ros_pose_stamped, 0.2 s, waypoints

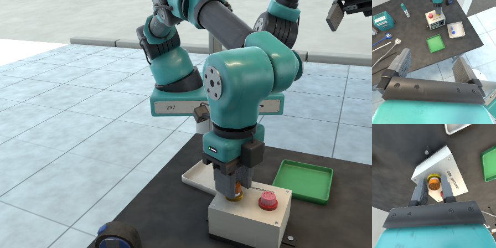R 792 26 98, 0 0 -100, -70 71 0, 31. L 485 302 315, 67 -50 -55, -71 -66 -26, 94. Camera 1275 -5 450, -89 -8 -44, -7 100 -5
right_pose: {position: {x: 0.7920, y: 0.0264, z: 0.0980}, orientation: {x: -0.381, y: 0.925, z: 0.001, w: 0.002}}
right_gripper: {position: 0.0306}
left_pose: {position: {x: 0.4848, y: 0.3022, z: 0.3145}, orientation: {x: 0.781, y: -0.407, z: 0.467, w: 0.076}}
left_gripper: {position: 0.0940}

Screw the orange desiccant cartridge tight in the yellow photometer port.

right_pose: {position: {x: 0.7920, y: 0.0264, z: 0.0980}, orientation: {x: -0.468, y: 0.884, z: 0.001, w: 0.002}}
